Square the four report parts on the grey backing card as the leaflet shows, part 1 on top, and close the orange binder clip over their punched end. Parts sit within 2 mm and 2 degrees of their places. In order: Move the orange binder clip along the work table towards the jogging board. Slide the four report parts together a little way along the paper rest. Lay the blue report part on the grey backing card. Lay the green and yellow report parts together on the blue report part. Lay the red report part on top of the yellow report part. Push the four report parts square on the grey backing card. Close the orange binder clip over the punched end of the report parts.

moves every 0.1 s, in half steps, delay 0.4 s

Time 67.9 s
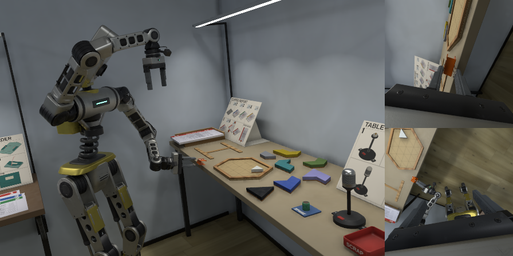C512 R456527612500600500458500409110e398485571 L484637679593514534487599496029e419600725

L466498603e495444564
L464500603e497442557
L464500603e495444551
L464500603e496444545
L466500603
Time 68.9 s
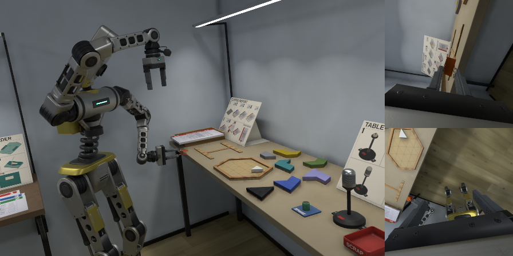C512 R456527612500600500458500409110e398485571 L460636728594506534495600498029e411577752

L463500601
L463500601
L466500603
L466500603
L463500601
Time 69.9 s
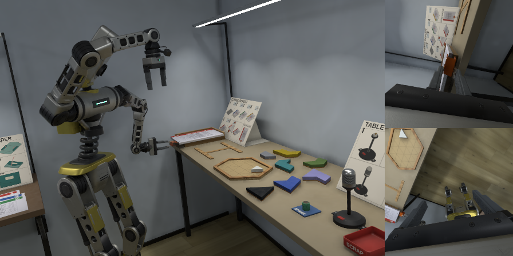C512 R456527612500600500458500409110e398485571 L441636784594505533495600499029e407563759

hold
hold
hold
hold
L500502500
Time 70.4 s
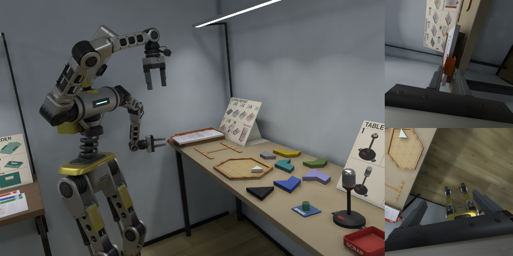C512 R456527612500600500458500409110e398485571 L435636800594506534495600498029e401566759

hold
L500502500
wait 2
L513502503501498496500
L525502508502498493500
L527504509504498491500
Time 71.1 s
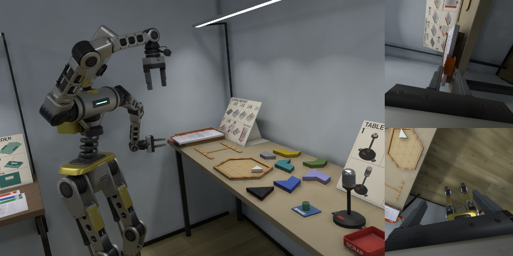C512 R456527612500600500458500409110e398485571 L436636800594506534495600498029e401567759

L523504508504498491500
L521504507503498489500
L516506506505500488500
L514508507505500486500
L512506505505500488500
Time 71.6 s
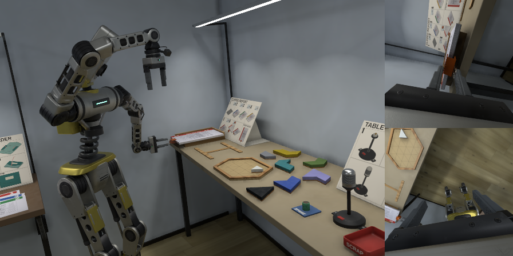C512 R456527612500600500458500409110e398485571 L440637801594500535500600500029e400570758

L507502502502498493500
hold
L500500500500500500500
L500500500
hold
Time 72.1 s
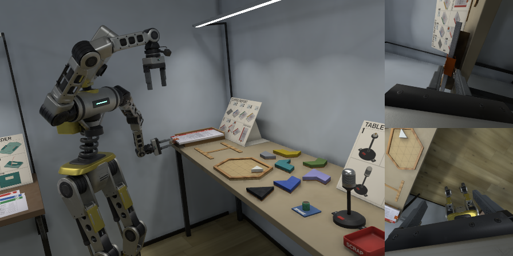C512 R456527612500600500458500409110e398485571 L444639803593488535511599505029e398580752

hold
hold
hold
L501498502
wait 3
L500500500500500500510
hold
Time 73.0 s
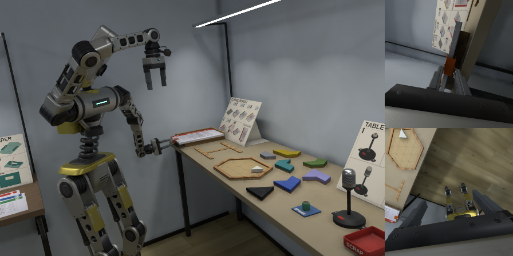C512 R456527612500600500458500409110e398485571 L445638803593488536511599504029e398580752

hold
hold
L498500499500500500509
hold
L500500500
hold
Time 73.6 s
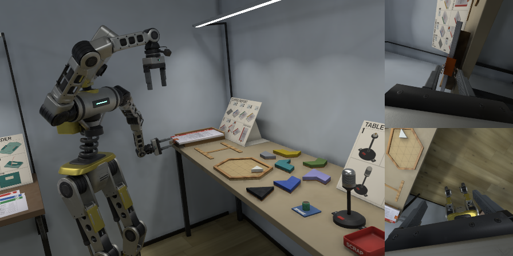C512 R456527612500600500458500409110e398485571 L445638803593488536511599504039e398580752

L500500500500500500518
L500500500
hold
hold
L486500493
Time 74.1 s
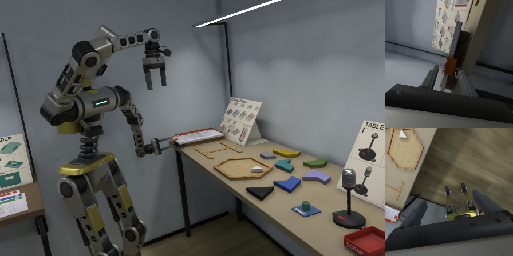C512 R456527612500600500458500409110e398485571 L444638803593488536511599504048e398580752

L460502482
L441498466500500500504
L435490453
L454484459
L478490479
hold
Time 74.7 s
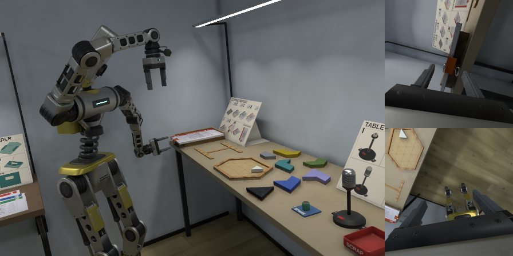C512 R456527612500600500458500409110e398485571 L441639801593488536511599504066e396579752

hold
hold
hold
hold
hold
